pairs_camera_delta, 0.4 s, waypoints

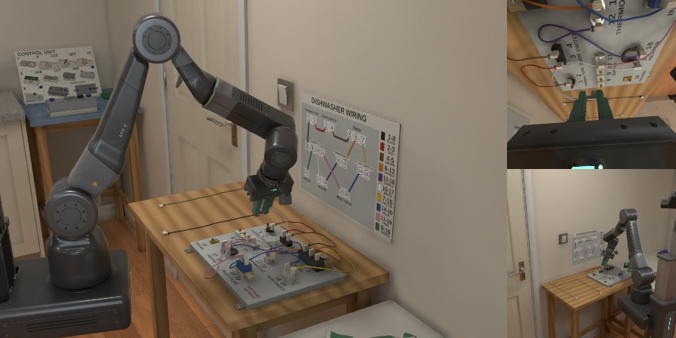R 18 105 1507, -20 68 71, -90 16 -41, 17. Base. Camera 723, -1 -94 -34

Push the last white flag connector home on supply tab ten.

position x=-21 y=+44 z=+14 rotation rx=+6.0 ry=-2.8 rz=+1.4 grip=-17 | base forward=+0 left=+0 turn_left=+0.0
